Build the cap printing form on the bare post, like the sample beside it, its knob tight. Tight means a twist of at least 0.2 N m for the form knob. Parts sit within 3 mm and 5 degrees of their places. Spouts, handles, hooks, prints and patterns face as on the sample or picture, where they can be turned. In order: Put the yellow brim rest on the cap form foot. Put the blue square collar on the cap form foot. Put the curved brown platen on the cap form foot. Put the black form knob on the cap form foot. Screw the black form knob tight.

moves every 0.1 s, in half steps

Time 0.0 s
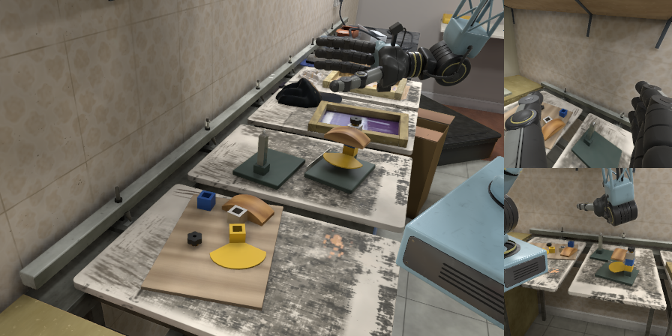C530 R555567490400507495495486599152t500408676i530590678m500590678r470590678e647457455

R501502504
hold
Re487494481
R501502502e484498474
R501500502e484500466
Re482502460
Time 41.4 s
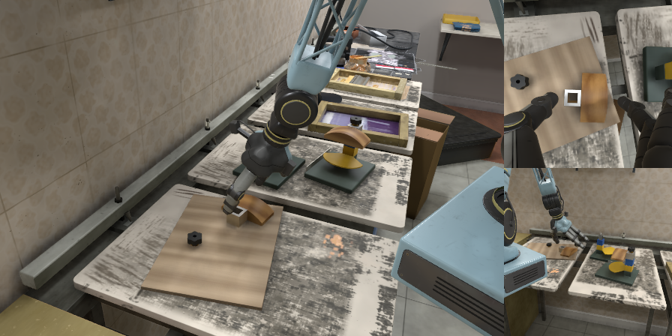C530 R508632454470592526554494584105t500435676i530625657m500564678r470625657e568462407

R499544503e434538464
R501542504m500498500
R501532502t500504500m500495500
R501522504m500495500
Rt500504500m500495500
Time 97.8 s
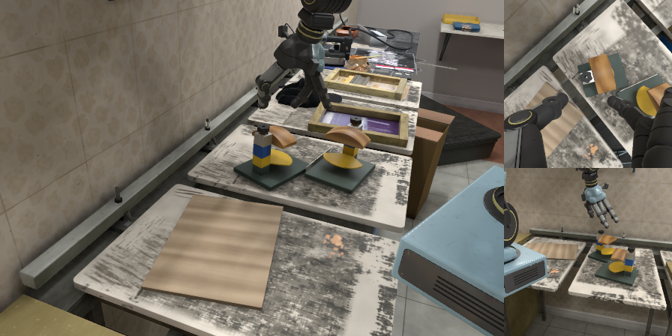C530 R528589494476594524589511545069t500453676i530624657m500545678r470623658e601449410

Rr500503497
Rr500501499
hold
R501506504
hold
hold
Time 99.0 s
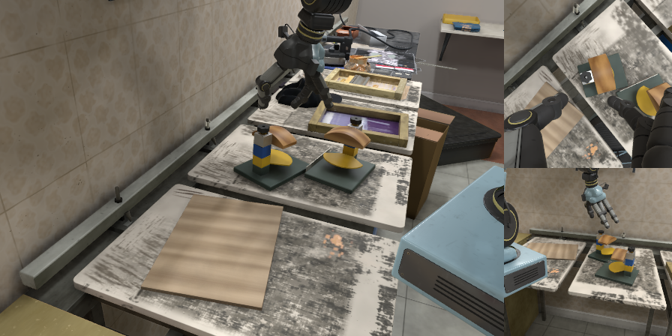C530 R528589494476594524589511545069t500453676i530624657m500545678r470625657e601449410

done
